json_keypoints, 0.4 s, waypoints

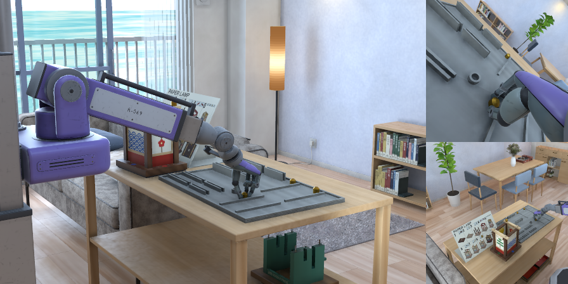R 646 -1 803, -1 0 -100, 100 8 -1, 14, tips 16 32 122, 23 61 123, 6 61 123, -8 30 74, -17 31 65. Base. Camera -507 -1617 1399, 53 82 -21, 84 -54 -1
{"arm": {"points": [646.8, -1.1, 922.7, 629.3, -2.5, 802.8, 662.9, 0.3, 802.6], "thumb": [15.6, 32.1, 121.7], "index": [23.2, 61.1, 122.6], "middle": [5.6, 60.6, 122.8], "ring": [-8.4, 30.2, 73.9], "little": [-16.9, 30.8, 65.2]}, "base": [0.0, 0.0, 0.000]}

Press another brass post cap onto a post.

{"arm": {"points": [646.6, -0.1, 927.2, 635.8, -0.9, 807.3, 655.8, 0.8, 807.1], "thumb": [17.2, 49.2, 115.5], "index": [21.9, 54.0, 120.9], "middle": [5.3, 50.0, 118.8], "ring": [-8.3, 28.8, 68.8], "little": [-15.5, 29.9, 59.7]}, "base": [0.1, 0.0, 0.000]}
